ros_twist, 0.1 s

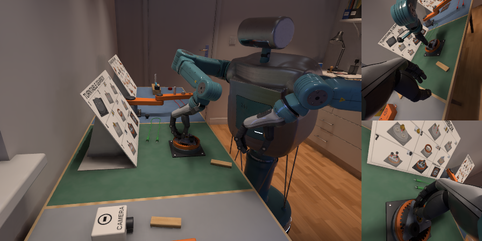R 553 -49 67, 0 1 -100, 32 -95 -1, 16, tips 15 30 125, 24 61 125, 7 62 125. L 502 251 133, 0 0 -100, -50 87 0, 29, tips 15 -25 124, 24 -69 125, 6 -68 125. Base. Camera 996 563 440, -54 -75 -38, -82 57 5

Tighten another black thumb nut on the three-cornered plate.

right_twist: {linear: {x: -0.001, y: 0.003, z: -0.002}, angular: {x: -0.01, y: 0.00, z: -0.33}}
right_gripper: {position: 0.001}
right_thumb: {thumb_x: 0.000, thumb_y: 0.000, thumb_z: 0.000}
right_index: {index_x: 0.000, index_y: 0.000, index_z: 0.000}
right_middle: {middle_x: 0.000, middle_y: 0.000, middle_z: 0.000}
left_twist: {linear: {x: 0.000, y: 0.000, z: 0.000}, angular: {x: 0.00, y: 0.00, z: 0.00}}
left_gripper: {position: 0.029}
left_thumb: {thumb_x: 0.000, thumb_y: 0.000, thumb_z: 0.000}
left_index: {index_x: 0.000, index_y: 0.000, index_z: 0.000}
left_middle: {middle_x: 0.000, middle_y: 0.000, middle_z: 0.000}
cmd_vel: {linear: {x: 0.000, y: 0.000}, angular: {z: 0.00}}
